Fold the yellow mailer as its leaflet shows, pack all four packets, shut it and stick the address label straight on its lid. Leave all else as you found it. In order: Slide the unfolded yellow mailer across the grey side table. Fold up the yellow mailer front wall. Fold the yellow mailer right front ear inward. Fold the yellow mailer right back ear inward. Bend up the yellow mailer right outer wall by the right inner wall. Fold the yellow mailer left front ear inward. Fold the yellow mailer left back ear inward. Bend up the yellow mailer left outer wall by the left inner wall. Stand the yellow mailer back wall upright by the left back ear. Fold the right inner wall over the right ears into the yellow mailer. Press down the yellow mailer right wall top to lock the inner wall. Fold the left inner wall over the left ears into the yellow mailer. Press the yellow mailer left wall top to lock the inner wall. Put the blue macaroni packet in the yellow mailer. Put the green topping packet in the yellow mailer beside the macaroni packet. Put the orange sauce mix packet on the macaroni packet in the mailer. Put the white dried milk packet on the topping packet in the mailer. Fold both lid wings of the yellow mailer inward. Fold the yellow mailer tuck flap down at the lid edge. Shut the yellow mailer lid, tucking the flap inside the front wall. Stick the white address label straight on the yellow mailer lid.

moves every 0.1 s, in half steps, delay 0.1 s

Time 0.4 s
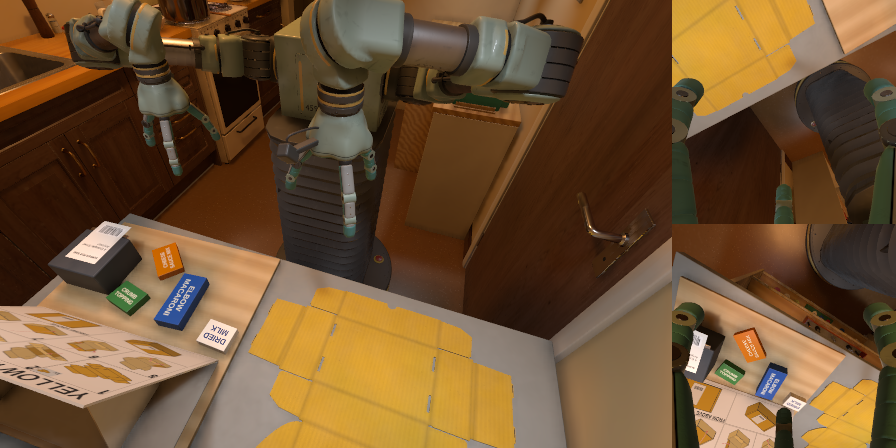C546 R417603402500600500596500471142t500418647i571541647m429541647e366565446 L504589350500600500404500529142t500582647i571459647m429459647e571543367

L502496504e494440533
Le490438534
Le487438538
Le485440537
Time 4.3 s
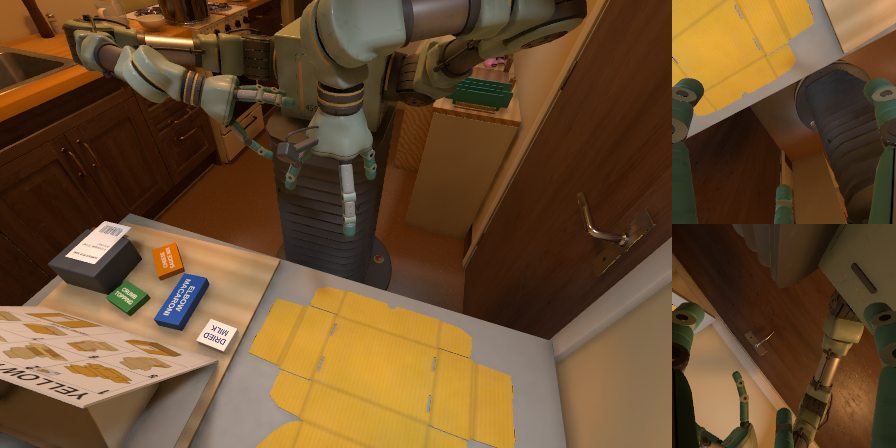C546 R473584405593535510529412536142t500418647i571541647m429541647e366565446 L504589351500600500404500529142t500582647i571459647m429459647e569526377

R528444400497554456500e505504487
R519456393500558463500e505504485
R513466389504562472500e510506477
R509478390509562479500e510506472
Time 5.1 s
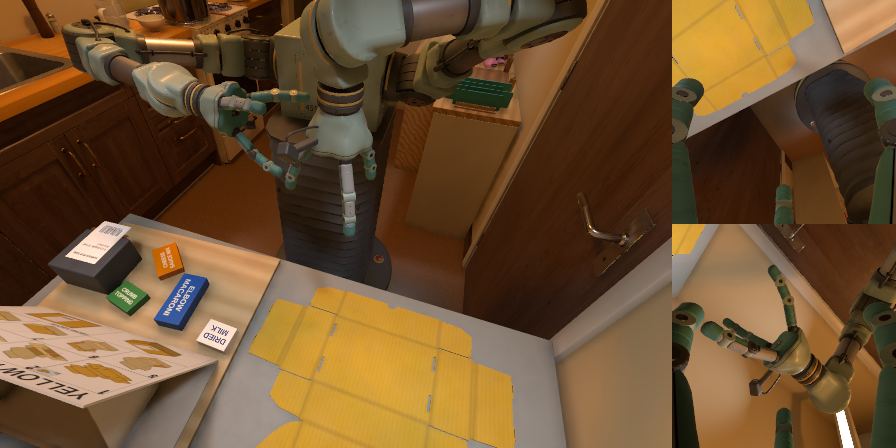C546 R479573372590506456517404521142t500418647i571541647m429541647e369565440 L504589351500600500404500529142t500582647i571459647m429459647e569526377

R508514430520550501500e526512448
R507518439520548502500e528510447
R505524448522546506500e532512446
R500532457522544511500e533512448
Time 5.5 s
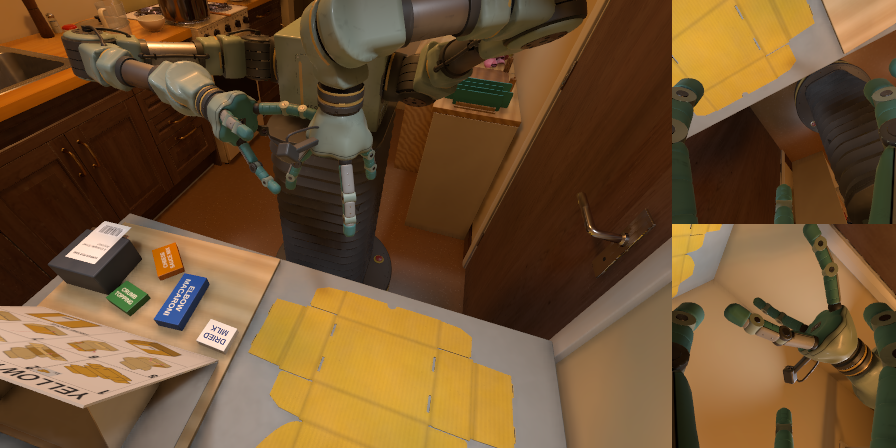C546 R479576361576512436520402506142t500418647i571541647m429541647e373566433 L504589351500600500404500529142t500582647i571459647m429459647e569526377

R496540465524542516500e534514447
R492548475523538525500e536508451
R487556484524534533500e537506453
R484564492526530541500e538500454
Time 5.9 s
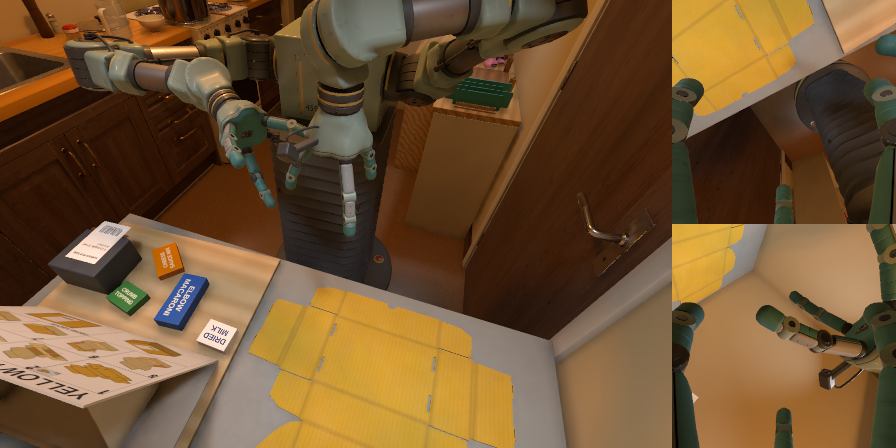C546 R479581355561523425526404491142t500418647i571541647m429541647e378568426 L504589351500600500404500529142t500582647i571459647m429459647e569526377

R479570502528522551500e536498457
R477574514530512557500e536494461
R477574522530504563500e532496463
R476570531533494564500e532492467
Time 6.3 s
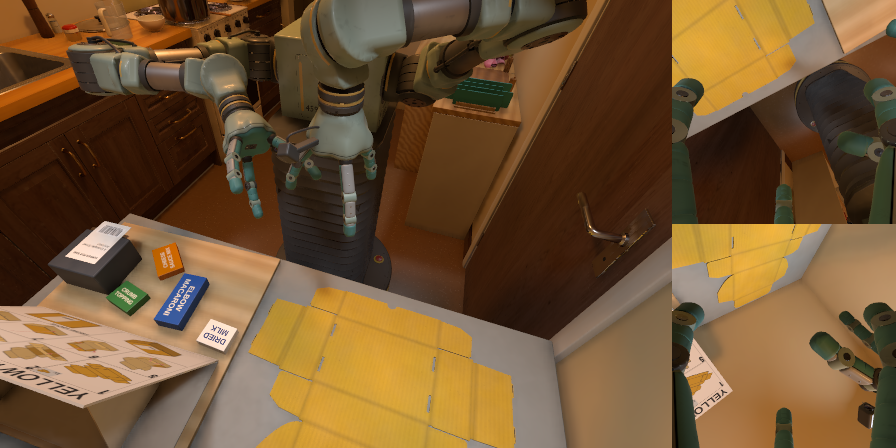C546 R475592354543546422545414475142t500418647i571541647m429541647e383568419 L504589351500600500404500529142t500582647i571459647m429459647e569526377

R477564540533486564500e529490471
R477558544534480562500e527486476
R479550550532476558500e526484479
R478544552533472555500e525484481
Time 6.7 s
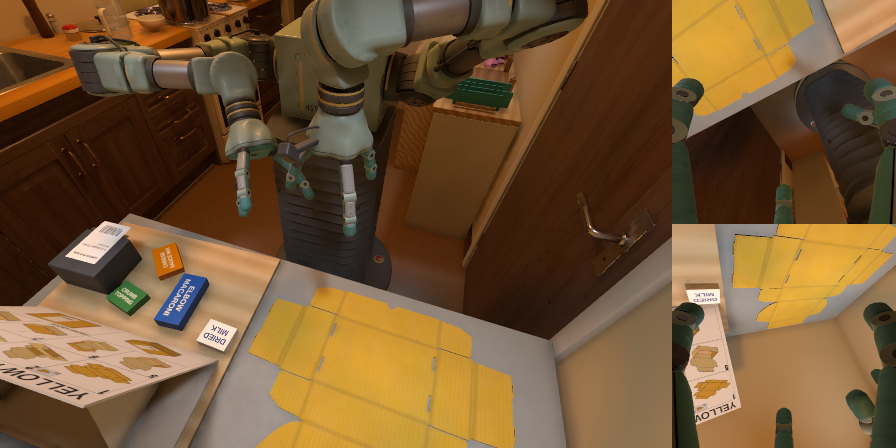C546 R471604360526572435574442465142t500418647i571541647m429541647e388566415 L504589351500600500404500529142t500582647i571459647m429459647e569526377

R481536553532468552500e525486481
R481530555532466547500e524486484
R483524554533464543500e522488485
R484518552531464539500e520492485
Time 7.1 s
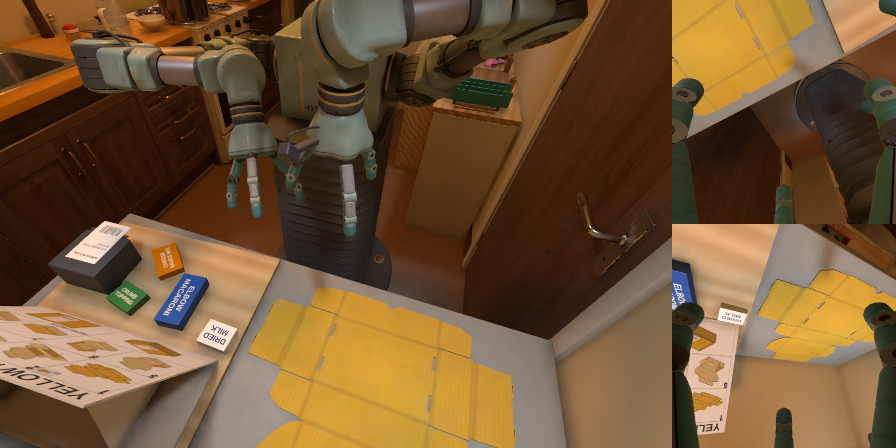C546 R467611368513586451591470471142t500418647i571541647m429541647e391563412 L504589351500600500404500529142t500582647i571459647m429459647e569526377

R486514549530466535500e520492485
R487508547526466532500e518494486
R488506544525468529500e514496488
R489502541523470525500e517494489
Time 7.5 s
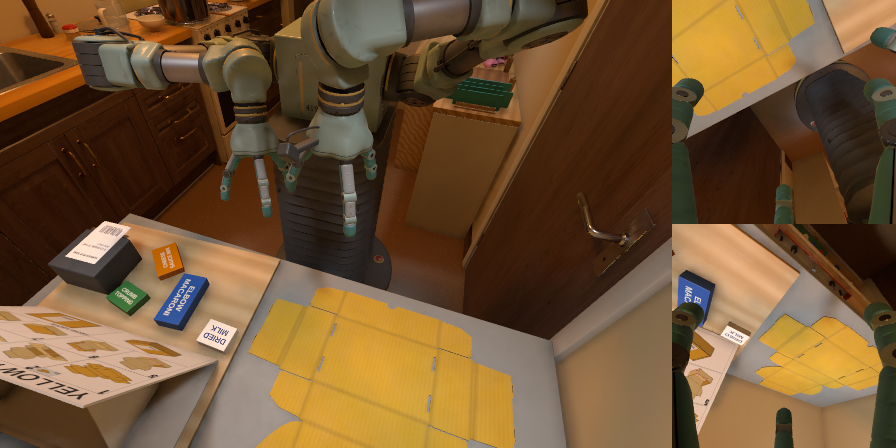C546 R465613375504594466599491486142t500418647i571541647m429541647e394562411 L504589351500600500404500529142t500582647i571459647m429459647e569526377

R492502538522472521500e513496490
R492500533520474518500e512494493
R492498529517476515500e510498494
R493496525516480513500e510498494
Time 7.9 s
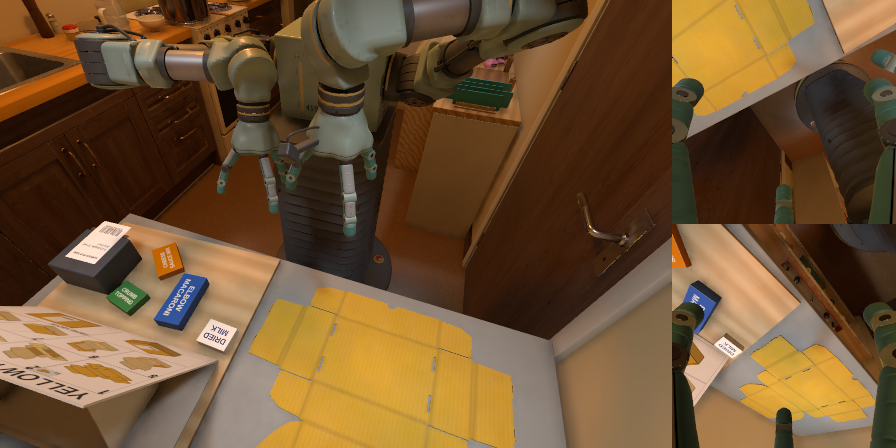C546 R463614381497597477600503500142t500418647i571541647m429541647e396560409 L504589351500600500404500529142t500582647i571459647m429459647e569526377

R495496519513484510500
R498496516509488507500
R498498512506492504500
R499498509503494503500
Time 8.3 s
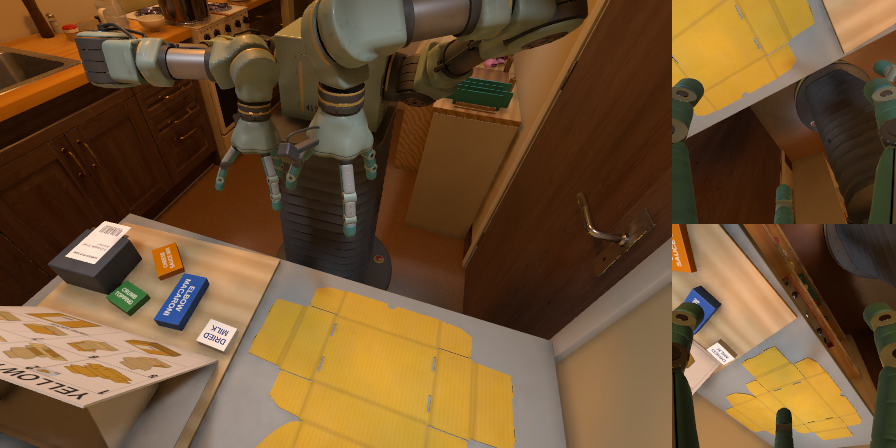C546 R462614384494598483599508509142t500418647i571541647m429541647e397559409 L504589351500600500404500529142t500582647i571459647m429459647e569526377

hold
hold
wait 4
R500494504
hold
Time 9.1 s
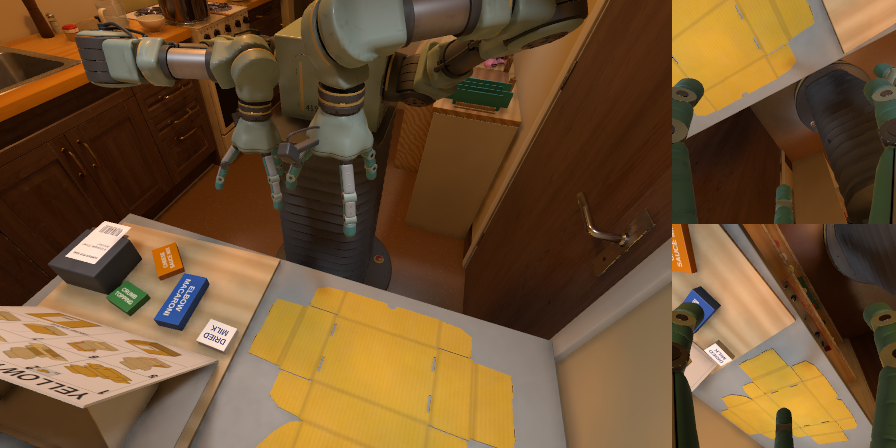C546 R462614385493599484599509511142t500418647i571541647m429541647e398559408 L504589351500600500404500529142t500582647i571459647m429459647e569526377

hold
hold
R501498502
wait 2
B501500501
B508500504
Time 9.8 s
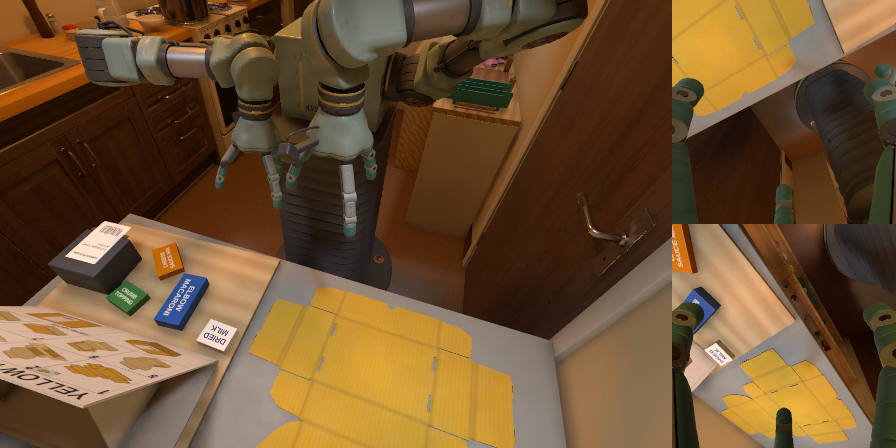C546 R462614385493599484599509511142t500418647i571541647m429541647e398559409 L504589351500600500404500529142t500582647i571459647m429459647e569526377

B520499509
B532498515
B541498519
B544498520
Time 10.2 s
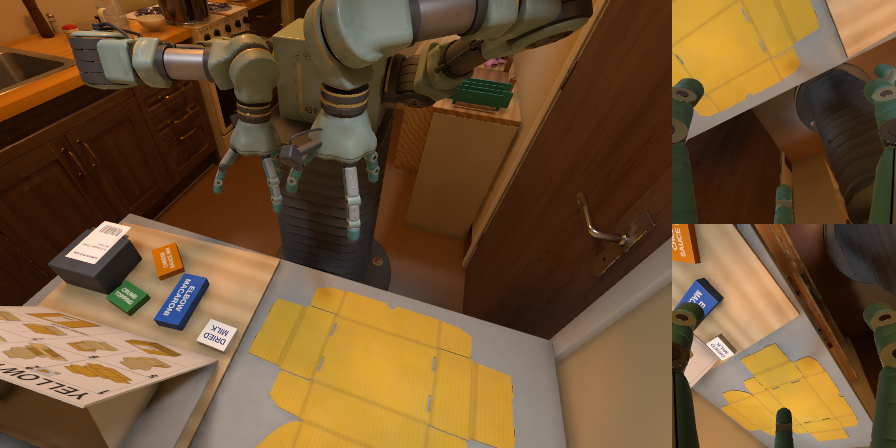C546 R462613381493598483599509513142t500418647i571541647m429541647e397559400 L505588348500600499404500528142t500582647i571459647m429459647e569527372

B541498519
B532498515
B519499509
hold
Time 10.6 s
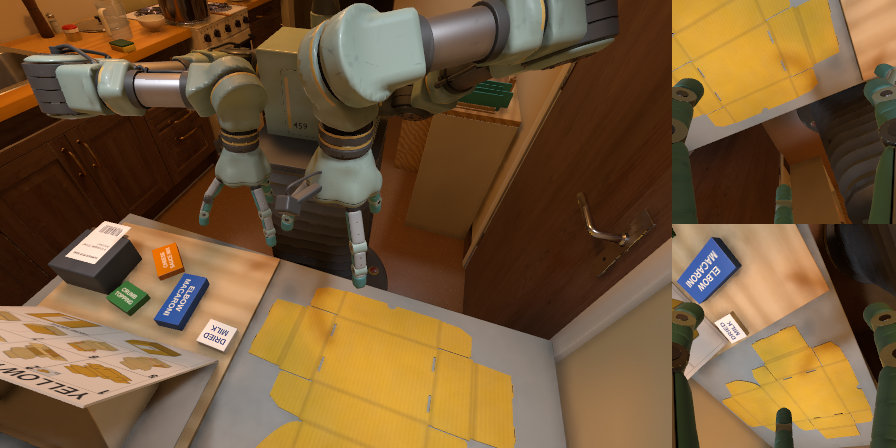C546 R461614359495599485598508519142t500418647i571541647m429541647e396559379 L505590327500600501402500522142t500582647i571459647m429459647e569526360

hold
hold
hold
hold
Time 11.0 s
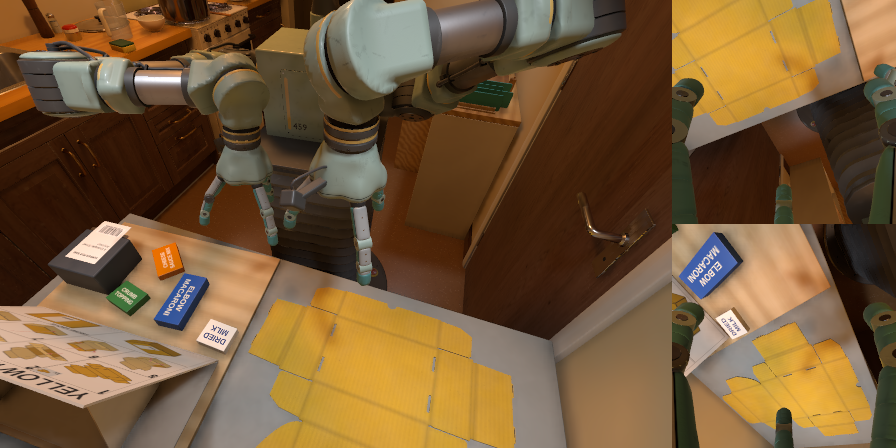C546 R462613360494598483598509519142t500418647i571541647m429541647e396558377 L506588329500600500402500521142t500582647i571459647m429459647e570526359

hold
hold
hold
hold
